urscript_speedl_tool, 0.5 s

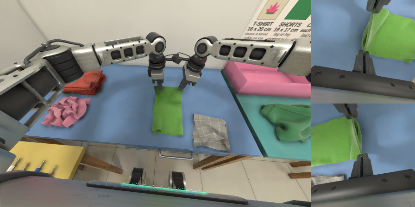R 128 367 386, -23 97 3, 8 -1 100, 4. L 24 367 393, 12 99 0, -9 1 -100, 3. Base. Head 5 52. Camera 1235, 0 79 61, 100 0 0

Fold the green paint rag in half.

speedl(in_tool([0.010, -0.117, -0.056, -0.08, -0.02, -0.03]), a=5) # right
rq_move(255) # right
speedl(in_tool([0.007, 0.114, -0.056, 0.09, 0.05, 0.01]), a=5) # left
rq_move(253) # left
set_base([0.000, 0.000, 0.000])
set_head([0.00, 0.00])
